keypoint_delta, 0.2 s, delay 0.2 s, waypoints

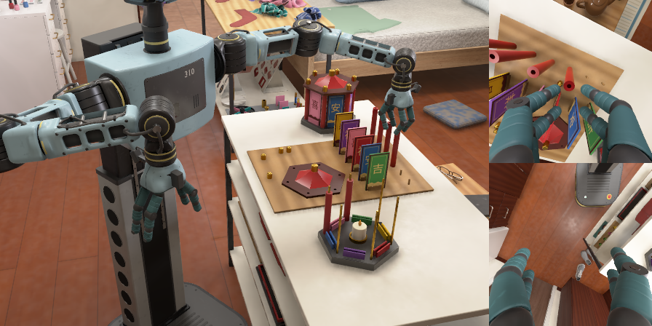R -166 665 903, 0 100 0, 68 0 74, 112, tips 19 -66 131, 19 66 131, -19 66 131, -19 -66 131. L 472 816 1577, 0 100 0, 57 0 -82, 28, tips 19 22 131, 19 -22 131, -19 -22 131, -19 22 131. Base. Camera 979, -1 51 86, 100 1 0

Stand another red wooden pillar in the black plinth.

R500500499500500501500500501 L499526502499500504505500496t500500499i500500500m500500500r500500500 B500500499
